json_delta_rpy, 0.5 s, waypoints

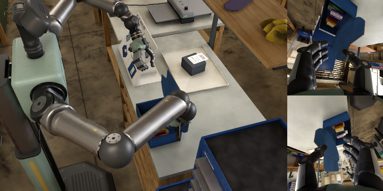R 549 -258 258, 6 49 -87, -96 26 7, 42, tips 0 -31 145, 23 29 146, 0 29 147, -23 29 147. L 541 98 296, 16 -71 -68, 91 37 -18, 37, tips 0 28 145, 23 -26 146, 0 -27 147, -23 -26 146. Base. Camera 204 -969 1225, 20 67 -72, 96 -29 -1

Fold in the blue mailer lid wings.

{"right": {"position": {"x": 77.9, "y": 14.6, "z": -7.6}, "rotation": {"roll": 9.5, "pitch": -6.7, "yaw": 13.5}, "grip": 0.34, "thumb": {"thumb_x": 0.0, "thumb_y": -0.2, "thumb_z": 0.0}, "index": {"index_x": 0.0, "index_y": 0.1, "index_z": -0.1}, "middle": {"middle_x": 0.0, "middle_y": 0.3, "middle_z": -0.1}, "ring": {"ring_x": 0.0, "ring_y": 0.1, "ring_z": 0.0}}, "left": {"position": {"x": 84.9, "y": -25.4, "z": -0.7}, "rotation": {"roll": -11.7, "pitch": -14.9, "yaw": -19.3}, "grip": 0.30, "thumb": {"thumb_x": 0.0, "thumb_y": 0.3, "thumb_z": 0.4}, "index": {"index_x": 0.0, "index_y": -0.3, "index_z": 0.2}, "middle": {"middle_x": 0.0, "middle_y": -0.2, "middle_z": 0.2}, "ring": {"ring_x": 0.0, "ring_y": 0.2, "ring_z": 0.2}}, "base": {"forward": 0.1, "left": -0.4, "turn_left": 0.1}}
